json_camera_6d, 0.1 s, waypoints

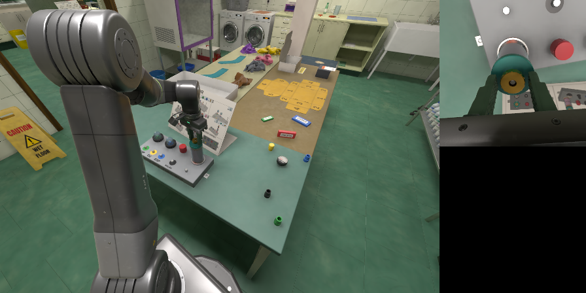R -105 -30 763, 0 71 70, -78 -44 44, 39. Base. Head -52 45. Camera 696, 0 -71 -71
{"arm": {"position": [-0.105, -0.030, 0.763], "rotation": [-0.620, 0.552, -0.557, -0.785, -0.437, 0.440], "gripper": 0.039}, "base": [0.000, 0.000, 0.000], "head": [-0.908, 0.787]}

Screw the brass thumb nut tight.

{"arm": {"position": [-0.105, -0.031, 0.762], "rotation": [-0.606, 0.560, -0.565, -0.796, -0.426, 0.430], "gripper": 0.000}, "base": [0.000, 0.000, -0.001], "head": [-0.908, 0.786]}
